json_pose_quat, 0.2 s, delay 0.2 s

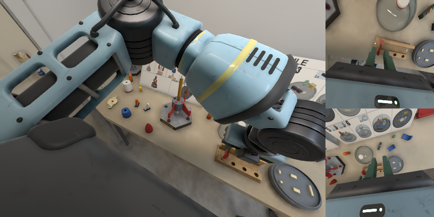R 548 -240 248, 26 0 -97, 0 -100 0, 18. L 425 -95 93, 25 1 -97, 1 -100 0, 22. Base. Camera 197 38 443, 57 32 -75, 49 -87 0
{"right": {"position": [0.548, -0.240, 0.248], "rotation": [0.002, -0.991, -0.001, -0.132], "gripper": 0.018}, "left": {"position": [0.425, -0.095, 0.093], "rotation": [0.002, -0.992, -0.007, -0.129], "gripper": 0.022}, "base": [0.000, 0.000, 0.000]}

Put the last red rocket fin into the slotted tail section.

{"left": {"position": [0.432, -0.094, 0.067], "rotation": [0.002, -0.992, -0.008, -0.129]}}
